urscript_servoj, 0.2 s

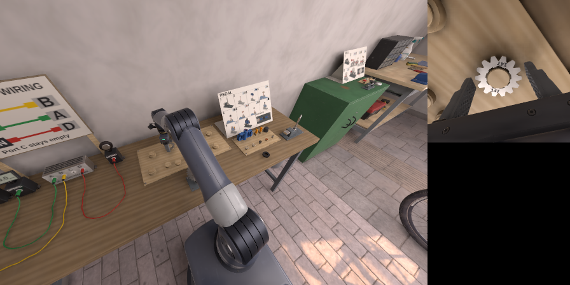R joints -8 66 44 0 70 -58, 681 90 26, 0 0 -100, 92 -40 0, 74. Torso joints 530. Base. Camera 14 118 688, 62 -31 -72, -45 -89 0
servoj([-0.1446, 1.1503, 0.7680, -0.0030, 1.2191, -1.0132])
rq_move(83)
set_torso([0.530])
set_base([0.000, 0.000, 0.0000])

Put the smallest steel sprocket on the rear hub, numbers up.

servoj([-0.1442, 1.1509, 0.7632, -0.0035, 1.2244, -1.0134])
rq_move(134)
set_base([0.000, 0.000, -0.0003])
